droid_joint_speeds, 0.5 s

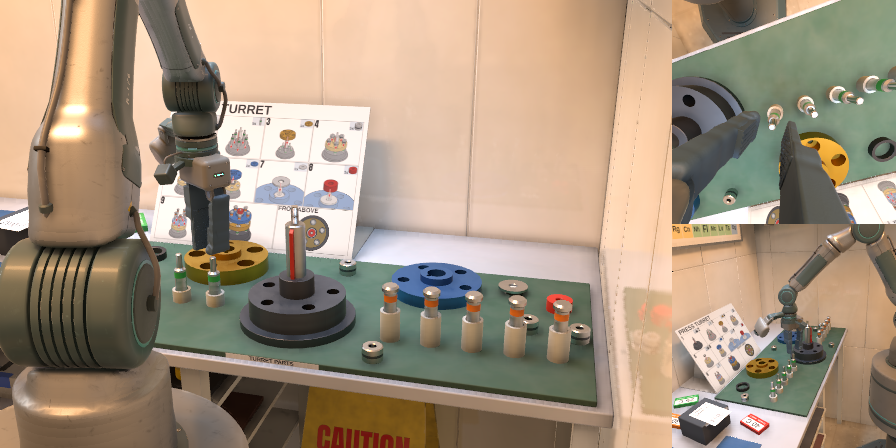R joints -29 23 112 0 45 47, 461 236 115, 1 0 -100, 31 95 1, 31. Torso joints 44. Base. Camera -405 -563 556, 80 50 -34, 53 -85 -1

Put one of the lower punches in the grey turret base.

[0.01, 0.15, 0.08, 0.00, -0.23, -0.01, 0.65, 0.000, 0.000, 0.000, 0.000]
